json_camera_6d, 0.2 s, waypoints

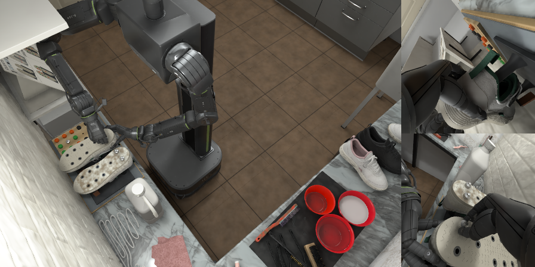R -412 24 1231, 4 45 89, 39 81 -43, 8, tips 13 24 105, 13 50 105, 6 38 58, -9 35 52, -18 34 47. L -428 29 1297, -78 50 -37, 62 69 -38, 66, tips 13 7 104, 18 -70 106, 4 -74 106, -10 -75 103, -23 -74 92. Base. Camera 1271, 0 -49 -87
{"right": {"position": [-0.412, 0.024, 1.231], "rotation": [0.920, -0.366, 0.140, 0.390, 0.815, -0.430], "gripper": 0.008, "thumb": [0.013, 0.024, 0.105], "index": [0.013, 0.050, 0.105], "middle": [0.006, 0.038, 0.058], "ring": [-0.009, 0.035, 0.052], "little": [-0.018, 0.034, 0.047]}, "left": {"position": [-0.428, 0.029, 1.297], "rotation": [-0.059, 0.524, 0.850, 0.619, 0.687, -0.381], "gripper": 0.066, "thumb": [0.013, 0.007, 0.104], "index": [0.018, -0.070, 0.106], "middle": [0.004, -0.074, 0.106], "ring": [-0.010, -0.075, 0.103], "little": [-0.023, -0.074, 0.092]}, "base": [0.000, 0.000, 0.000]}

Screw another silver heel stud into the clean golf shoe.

{"right": {"position": [-0.412, 0.024, 1.231], "rotation": [0.920, -0.366, 0.139, 0.389, 0.815, -0.430], "gripper": 0.010, "thumb": [0.016, 0.021, 0.104], "index": [0.012, 0.055, 0.105], "middle": [0.006, 0.038, 0.058], "ring": [-0.009, 0.035, 0.052], "little": [-0.018, 0.034, 0.047]}, "left": {"position": [-0.429, 0.029, 1.296], "rotation": [-0.058, 0.525, 0.849, 0.620, 0.686, -0.382], "gripper": 0.051, "thumb": [0.011, -0.026, 0.106], "index": [0.018, -0.050, 0.103], "middle": [0.004, -0.059, 0.103], "ring": [-0.010, -0.071, 0.103], "little": [-0.023, -0.074, 0.092]}, "base": [0.000, 0.000, 0.000]}
